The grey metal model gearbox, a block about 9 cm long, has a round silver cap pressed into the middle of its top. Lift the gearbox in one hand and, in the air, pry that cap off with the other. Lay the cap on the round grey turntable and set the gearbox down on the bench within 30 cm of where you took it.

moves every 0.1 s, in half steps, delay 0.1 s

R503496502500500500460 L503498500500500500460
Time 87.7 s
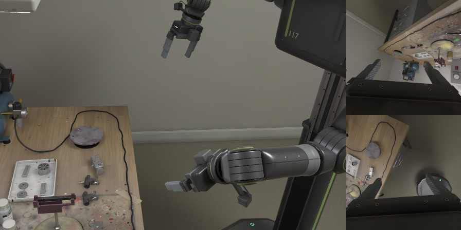C531 R512631570472596503573520565110e535545634 L519652434451563561432516429110e610628436

R500496500499506502460 L502496501498504503460
R495496496498514503460 L499490502493508509460
R486496492492526507500 L491484505484516518500
R476496489488542509460 L484476508475526526460
R467496484484554510461 L480468510467534533460
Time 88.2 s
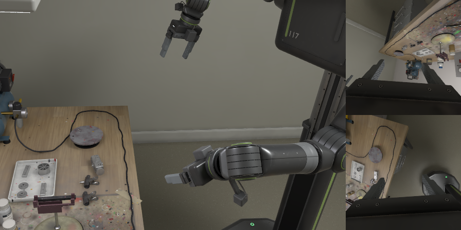C531 R508630569469595503584526548079e538564637 L517649435451564559422499437078e608627437

R460496479483562512500 L477466510463540537460
R460494476481566511500 L474464510462542539461
R461494475478566508500 L474464510462542539500
R462494478477564507500 L476462511459542539500
R462496478475564506500 L476462511459542539500
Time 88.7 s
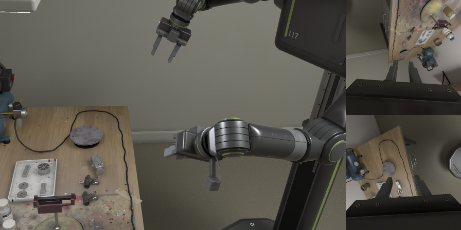C531 R496630562464593506592536485054e536593628 L509639438450567555415452480025e601623439

R463496476475566503500 L476460511460544538500
R461496475473564502500 L475462513459544536500
R461496472471564498500 L474464510459544536500
R463496473471564495500 L476464511459544536500
R463494473469562494500 L476462511457546535500
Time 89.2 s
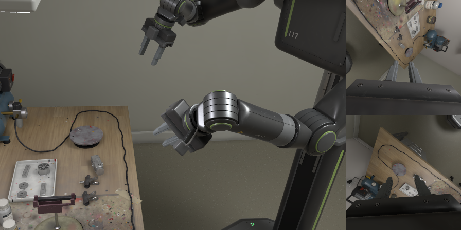C531 R485629555468595503563523426054e530603616 L501629442448569550440429536025e593618441

R464494472467562490500 L476462511457546535500
R462496470467560487500 L476462511458544534500
R461496469468560485500 L476462511457544532500
R462494468468558483500 L476462511457546532500
R462494468466556478500 L476462511458546531500
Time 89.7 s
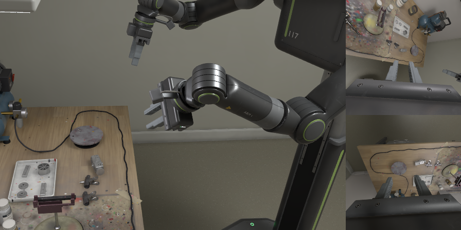C531 R474629547478597490517494402054e525603610 L494620444446571544483439578025e587613443

R460494466467556474500 L476462511457546532500
R460494466468554470500 L476462511455546531500
R462494465467552467500 L475464509455546528500
R460492464469550465500 L477462510455546528500
R458492462471548459500 L477462510455546528500
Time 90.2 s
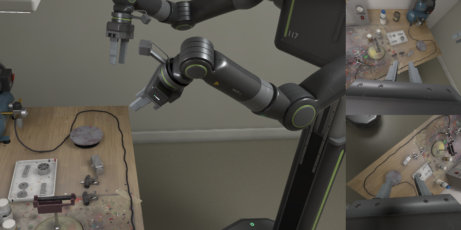C531 R462628538496594467461468414054e518602602 L486611447444573538535479591025e581605444

R458490462472546455500 L476462511455546528500
R458490462474542452500 L477462510455546528500
R456490463477538449500 L477462510455546525500
R460490464478532450500 L477464510456542524500
R463490469483526454500 L481470511461538520500
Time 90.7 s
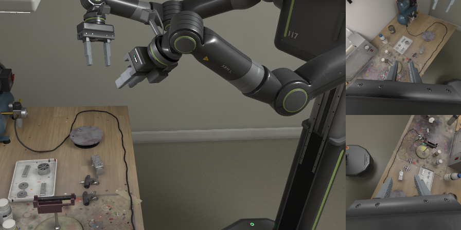C531 R448625526521577440416483449054e506596581 L477600451440574531572532562025e574594447

R473492476488520463500 L487476507469530517500
R485492483493514474500 L493480505479522511500
R496494492497508485500 L500488503489512507500
R504496495 L504492501495504503500
hold
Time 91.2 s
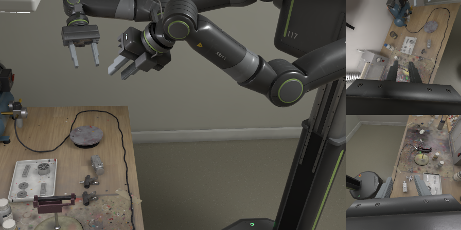C531 R442624522531567432409500459054e500586569 L474596452439573529577549541025e572591448

L504498501
hold
hold
R507496501
L507498498
L508496499
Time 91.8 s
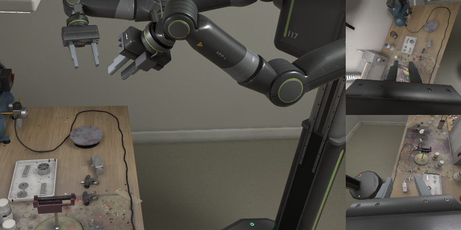C531 R442625522530567432409500459054e500586569 L474596452439573529577549541025e572591448

hold
L507498501
hold
hold
hold
R508500499 L504500501
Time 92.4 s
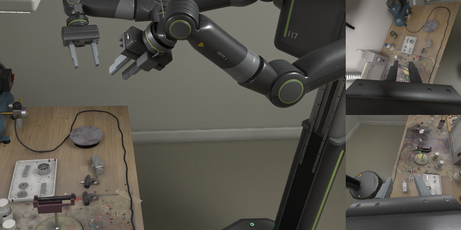C531 R442624522530567432409500459054e500586569 L475596452439573529577549541025e572591448

R508506499e494500488 L504508501e498502496
R510516500e496512489 L506518499e497512495
R510524500e496518489 L504526498e497520495
R507530501e494522488 L503530500e498524496
R508536499e495528486 L504538501e497532498
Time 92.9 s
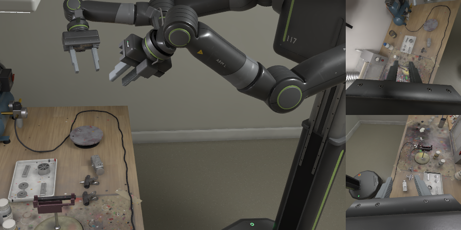C531 R442630522530567432409500459054e500590569 L475601452439573529577549541025e572595448

R508542499e495530486 L504544501e498536499
R508544499e494530485 L506546499e500538497
R508538499e495530486 L506540499e498534496
R508536499e494528488 L504538501e498532496
R509534502e496528489 L504534501e497530498
